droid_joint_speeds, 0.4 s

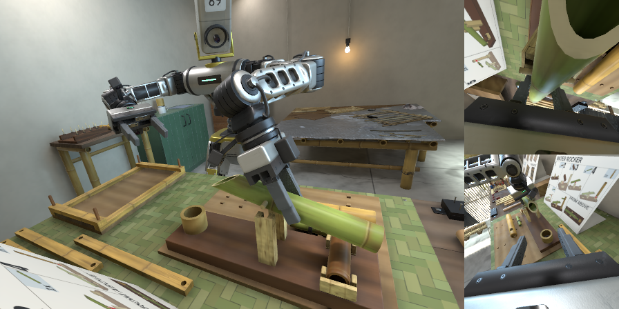R joints 84 21 -85 84 -74 29 -24, 540 115 239, 26 87 -41, 96 -29 0, 62. L joints 87 46 -89 58 62 -90 107, 571 473 138, 6 45 -89, -99 -5 -10, 39. Torso joints 393. Base. Camera 873 560 358, -79 -51 -35, -50 86 -12

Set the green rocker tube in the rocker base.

[0.00, 0.00, 0.00, 0.00, 0.00, 0.00, 0.00, 0.43, -0.03, 0.02, 0.01, 0.02, 0.01, 0.04, 0.01, 0.73, 0.000, 0.000, 0.000, 0.000]
